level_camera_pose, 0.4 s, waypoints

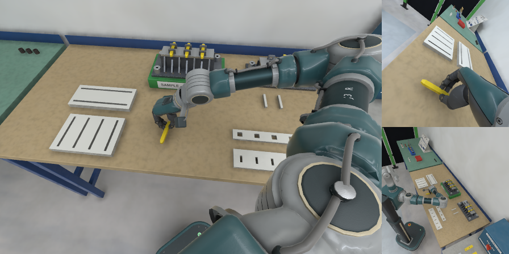R -85 512 351, -1 100 1, -96 -1 28, 7, tips 15 35 124, 24 56 125, 6 57 125, -10 41 57, -22 41 52. Base. Head -35 56. Camera 547, 0 83 56, 100 0 0
R479628338499600501404499528007t500500500i500500500m500500500r500500500l500500500 B500500500 E500500

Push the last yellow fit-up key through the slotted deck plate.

R481625339499600500406499534000t503523491i497489495m499491496l500501499
